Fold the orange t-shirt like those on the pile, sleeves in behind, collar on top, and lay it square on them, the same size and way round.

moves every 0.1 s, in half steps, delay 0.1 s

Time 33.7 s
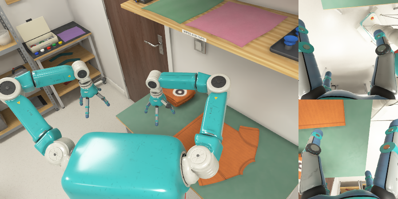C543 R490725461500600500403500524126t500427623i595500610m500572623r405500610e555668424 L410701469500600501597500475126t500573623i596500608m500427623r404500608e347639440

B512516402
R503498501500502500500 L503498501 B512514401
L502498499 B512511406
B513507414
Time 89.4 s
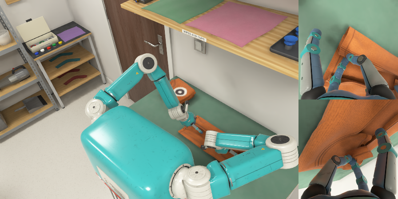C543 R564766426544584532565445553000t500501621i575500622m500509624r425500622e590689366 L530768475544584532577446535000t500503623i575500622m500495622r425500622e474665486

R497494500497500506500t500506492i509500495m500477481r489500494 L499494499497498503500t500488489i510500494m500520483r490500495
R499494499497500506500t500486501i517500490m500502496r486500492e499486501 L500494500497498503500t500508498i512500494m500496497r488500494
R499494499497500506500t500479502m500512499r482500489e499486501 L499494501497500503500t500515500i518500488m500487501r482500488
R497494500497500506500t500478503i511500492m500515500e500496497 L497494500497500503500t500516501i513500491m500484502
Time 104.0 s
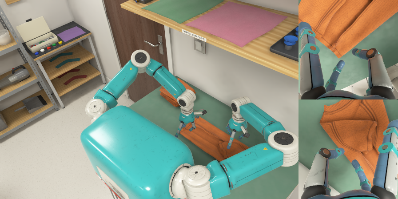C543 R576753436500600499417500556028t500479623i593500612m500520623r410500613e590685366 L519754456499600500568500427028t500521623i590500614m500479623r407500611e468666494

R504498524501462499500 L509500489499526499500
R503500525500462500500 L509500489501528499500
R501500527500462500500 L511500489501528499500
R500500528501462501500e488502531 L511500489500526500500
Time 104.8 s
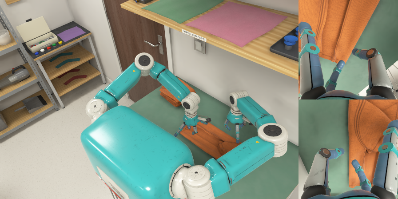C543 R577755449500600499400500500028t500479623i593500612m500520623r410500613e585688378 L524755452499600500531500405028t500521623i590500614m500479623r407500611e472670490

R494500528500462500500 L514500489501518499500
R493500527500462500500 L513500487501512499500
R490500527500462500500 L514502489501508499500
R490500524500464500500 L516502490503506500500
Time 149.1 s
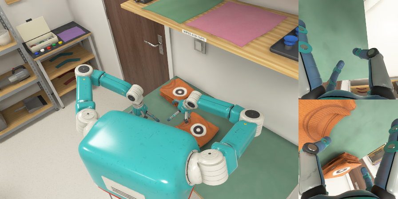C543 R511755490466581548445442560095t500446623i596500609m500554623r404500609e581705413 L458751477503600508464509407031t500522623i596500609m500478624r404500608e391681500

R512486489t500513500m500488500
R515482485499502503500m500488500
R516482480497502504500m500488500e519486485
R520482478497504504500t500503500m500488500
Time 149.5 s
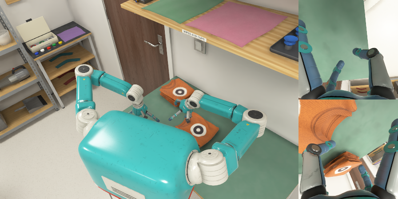C543 R514752487465581547447442561071t500458623i596500609m500542623r404500609e584703411 L458751477503600508464508407031t500522623i596500609m500478624r404500608e391681500

R523480476497504504500t500503500m500489500
R524486473497504504500t500510500m500495500
R525490470497504504500t500505500m500496500
R526496465498504501500t500506500
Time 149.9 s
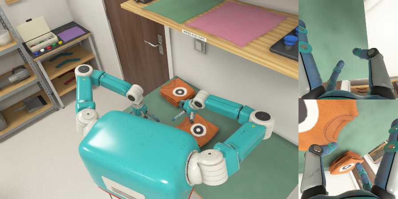C543 R520749481464581546450441564055t500465624i596500609m500533623r404500609e589701405 L458751477503600508464509407031t500522623i596500609m500478624r404500608e391681500

R530498463500504500500t500503499m500495499
R531500460500506500500t500509497i497500503m500487496r503500503
R533498459497508499500t500502500i501500500m500500499r499500500
R533500457497506499500m500503501
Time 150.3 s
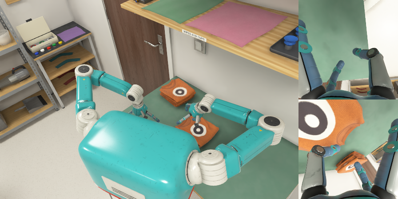C543 R526750473466581547453442567041t500471622i595500609m500525621r405500609e595701397 L458751477503600508464508407031t500522623i596500609m500478624r404500608e391681500

R535500456500506500500i501500499r499500499
R535500456500506500500
R534502454500508500500
R533502457499508498500
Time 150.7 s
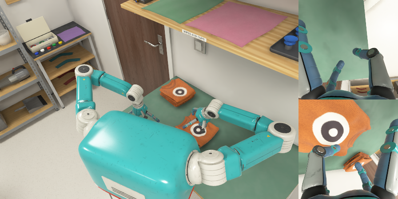C543 R533750465468582549456442569050t500468623i595500610m500531623r405500610e599700389 L458750477503600508464508407031t500522623i596500609m500478624r404500608e391681500

R533504457499506498500
R533504459500506500500e515488453
R531506460498506501500i502500498e515484453
R528508464500506500500
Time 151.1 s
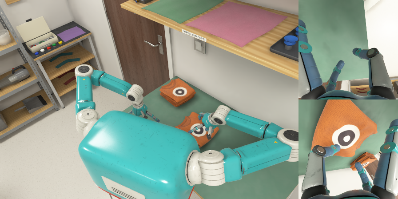C543 R541752455472582550460443571050t500468623i595500610m500531623r405500610e604697375 L458750477503600508464509407031t500522623i596500609m500478624r404500608e391681500

R527512467500504500500
R527516470500502500500
R523520471500504500500
R521522475
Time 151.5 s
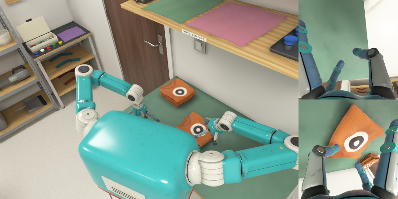C543 R547756449473582551462442572050t500468623i595500610m500531623r405500610e606697367 L458751477503600508464509407031t500522623i596500609m500478624r404500608e391681500

R521522475500502500500
R518522479500502500500
R515520481
R512516484500502500500
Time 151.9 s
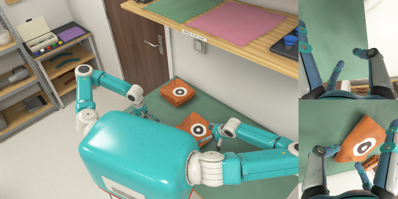C543 R551761445474582551463442573050t500468623i595500610m500531623r405500610e606698361 L458751477503600508464509407031t500522623i596500609m500478624r404500608e391681500

R511512487
hold
hold
R500498500
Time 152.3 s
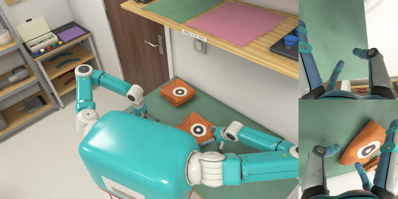C543 R553763443474582551464443573050t500468623i595500610m500531623r405500610e607698359 L458751477503600508464509407031t500522623i596500609m500478624r404500608e391681500

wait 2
R496500502
R495504507499502498500
R492508511
R489510513
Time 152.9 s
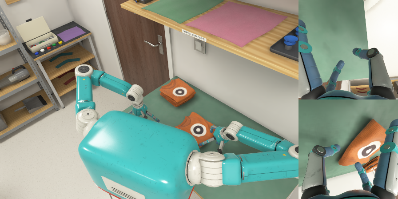C543 R552764444475582551464443574050t500468623i595500610m500531623r405500610e606700361 L458750477503600508464509407031t500522623i596500609m500478624r404500608e391681500

R488510516
R486508517
R485504518
R485502518
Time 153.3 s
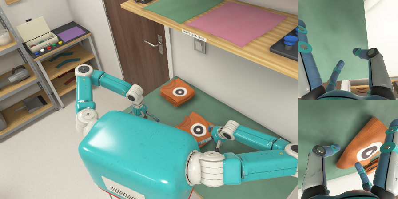C543 R550766448475582551464443574050t500468623i595500610m500531623r405500610e605704366 L458751477503600508464509407031t500522623i596500609m500478624r404500608e391681500

R486502517
R485500515
R487498514
R490498510
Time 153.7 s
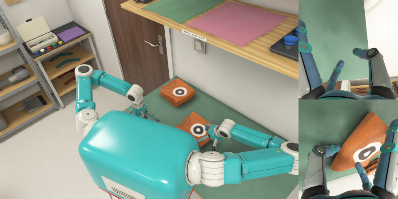C543 R546767451475582551464443574050t500468623i595500610m500531623r405500610e604706370 L458751477503600508464509407031t500522623i596500609m500478624r404500608e391681500

hold
hold
hold
Rt500506500i501500499m500494500
hold
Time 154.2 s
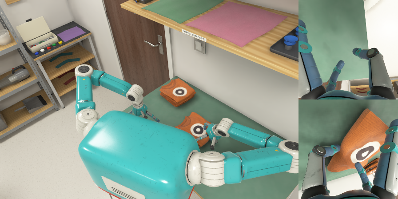C543 R546767453475582551464443574050t500468623i595500610m500531623r405500610e604707371 L458751477503600508464509407031t500522623i596500609m500478624r404500608e391681500

Rt500506500
R497498499t500506500i502500498m500494500
R497500499t500506500m500494500
R497502499t500506500m500494500
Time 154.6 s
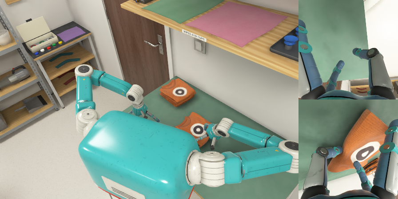C543 R545767453475582551464443574035t500476623i594500610m500525623r405500610e604707371 L458751477503600508464509407031t500522623i596500609m500478624r404500608e391681500

R497502499t500506500m500494500
Rt500506500m500494500
R497500499t500506500m500494500
R497502499t500506500m500494500
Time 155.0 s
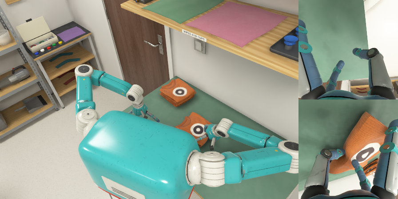C543 R545768453475582551464443574022t500483624i594500610m500518624r405500610e604708371 L458751477503600508464509407031t500522623i596500609m500478624r404500608e391681500

R497502499t500506500m500494500
R497500499t500506500m500494500
R497500499t500506499m500494499
R497502499t500506499m500493499
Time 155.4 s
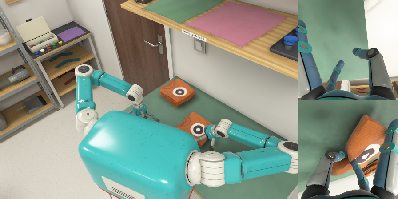C543 R545769453475582551464443574009t500490624i594500610m500512624r405500610e603708371 L458751477503600508464509407031t500522623i596500609m500478624r404500608e391681500

R497502499t500506499m500493499
R496500497t500505500
R496500497t500506499m500492500
R497500499t500507499m500491501
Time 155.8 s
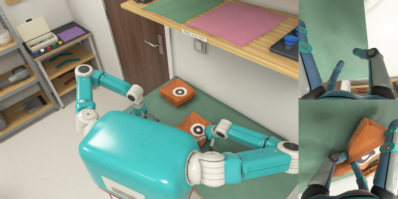C543 R544770453475582551464443574002t500494624i594500610m500509625r405500610e603709372 L458751477503600508464509407031t500522623i596500609m500478624r404500608e391681500

Rt500506498m500490499
R499500498t500513493i501500499m500481488r500500499
Rt500521487i498500501m500467478r503500502
Rt500525482i495500504m500461470r505500504
